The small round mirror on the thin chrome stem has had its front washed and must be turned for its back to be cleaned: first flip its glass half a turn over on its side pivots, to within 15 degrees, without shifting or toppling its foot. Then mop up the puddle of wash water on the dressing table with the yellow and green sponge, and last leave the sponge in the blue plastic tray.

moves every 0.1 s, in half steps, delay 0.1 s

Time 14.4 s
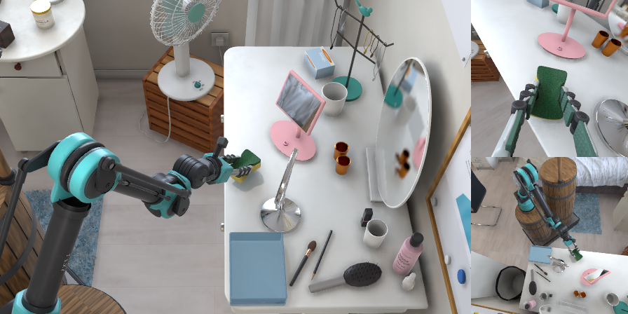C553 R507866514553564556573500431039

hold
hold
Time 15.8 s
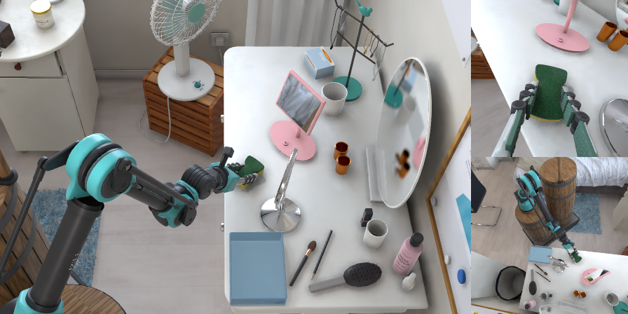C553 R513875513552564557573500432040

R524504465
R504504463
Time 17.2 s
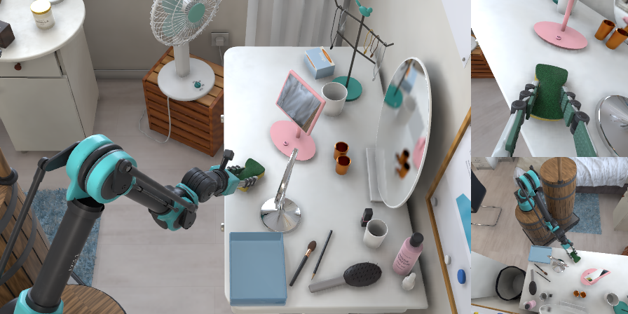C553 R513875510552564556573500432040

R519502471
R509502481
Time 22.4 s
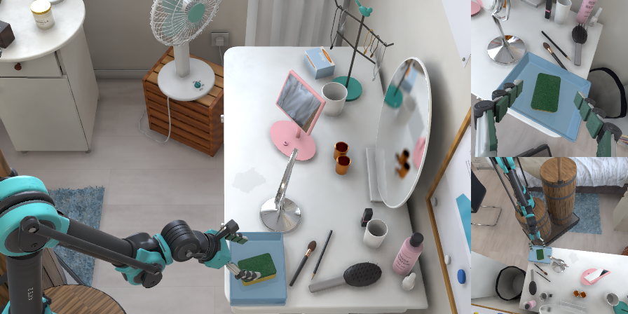C553 R509851432567572520529500404108

R454426488505500483500
R464446491504500487500
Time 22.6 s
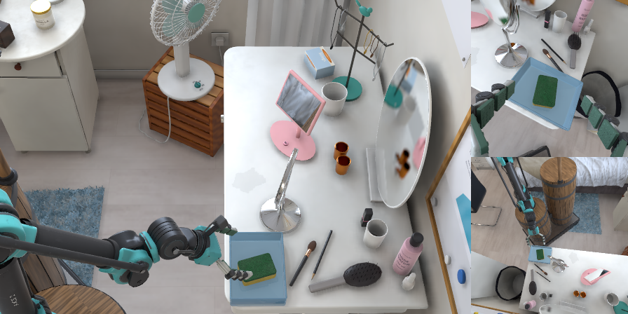C553 R504842430571568521529500404115

R477466495502498491500
R489484498
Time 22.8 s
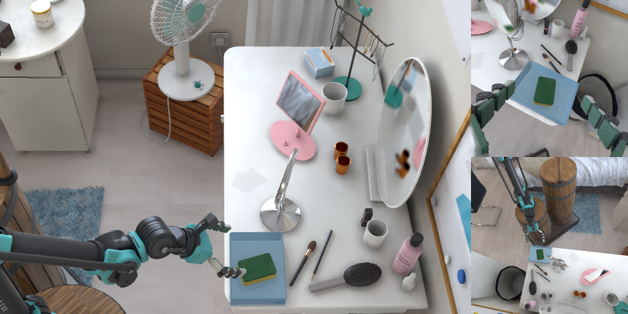C553 R501838429572565522529500404115

R494494500501500496500
hold
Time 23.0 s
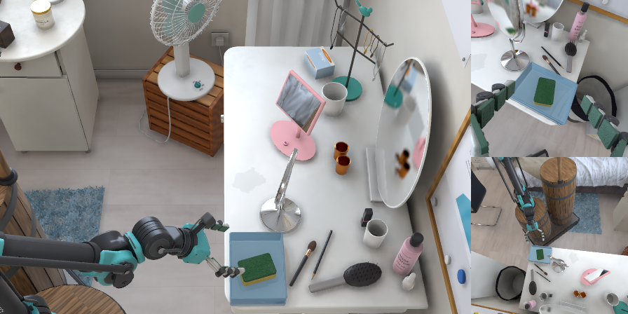C553 R501838429573565523530500404115

hold
hold
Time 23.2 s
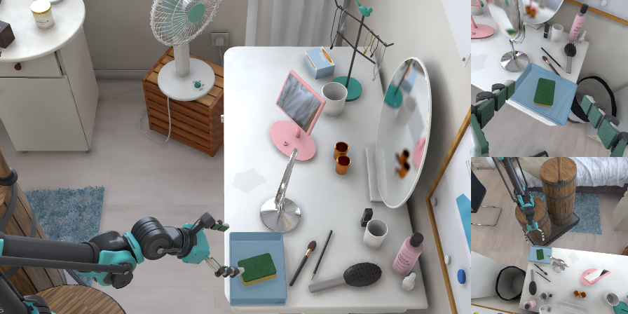C553 R501837429573564523530500404115

hold
R497502503
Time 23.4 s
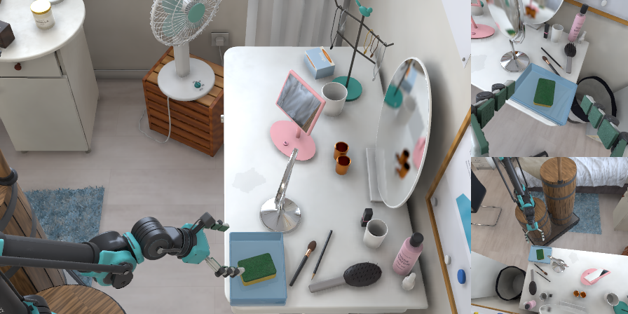C553 R501837429573564523530500404115

hold
hold
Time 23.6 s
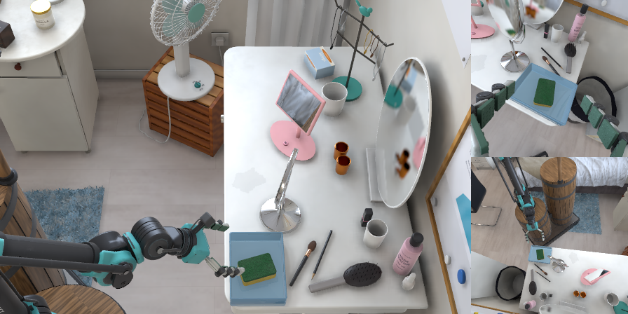C553 R501838429573564523530500404115

hold
hold
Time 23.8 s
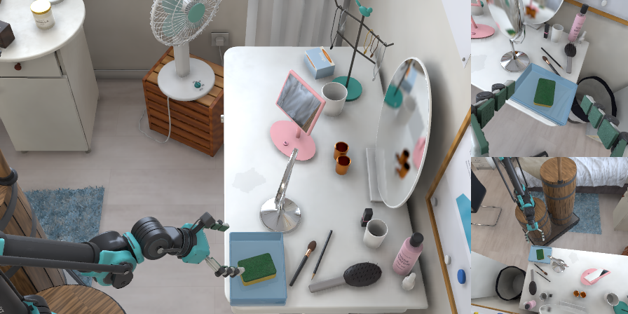C553 R501838429573564523530500404115

hold
hold
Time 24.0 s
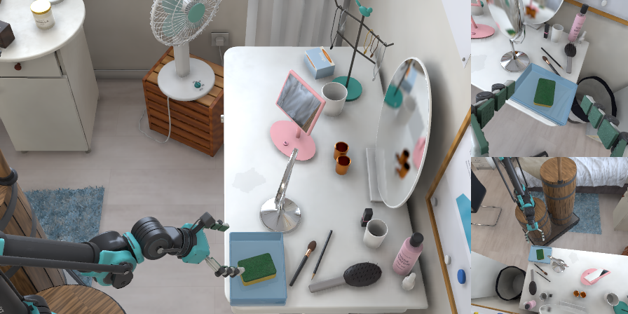C553 R501838429573564523530500404115

hold
hold
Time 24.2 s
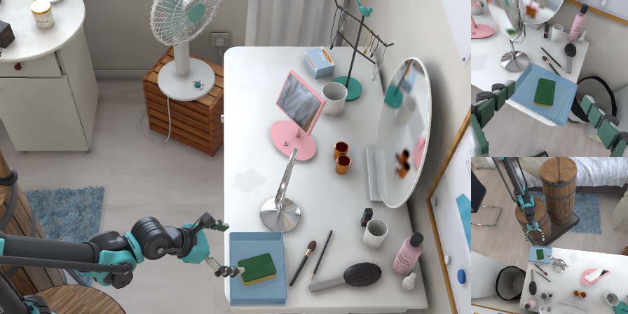C553 R501838429573564523530500404115

hold
hold
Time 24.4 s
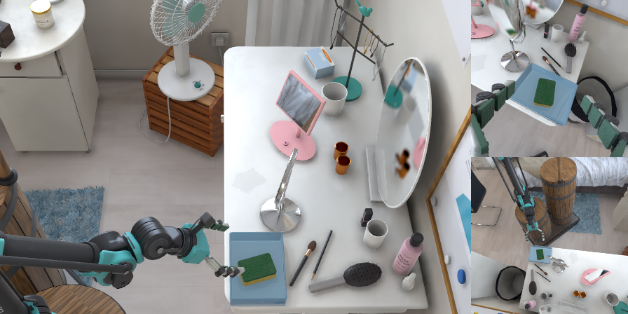C553 R501838429573564523530500404115

hold
hold
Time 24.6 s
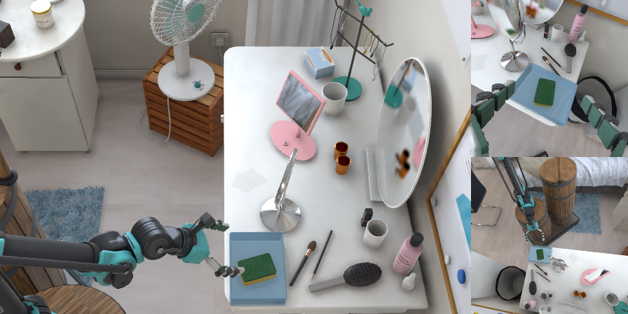C553 R501838429573564523530500404115

hold
hold
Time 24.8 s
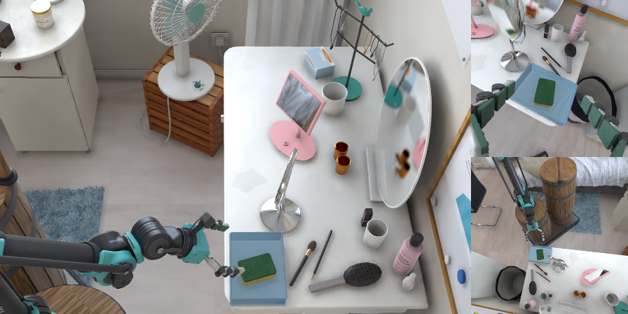C553 R501838429573564523530500404115

hold
hold
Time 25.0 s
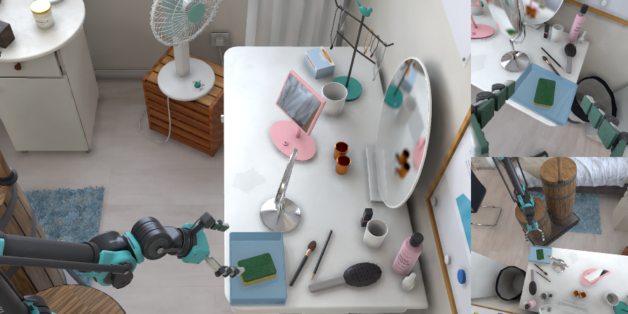C553 R501838429573564523530500404115

done
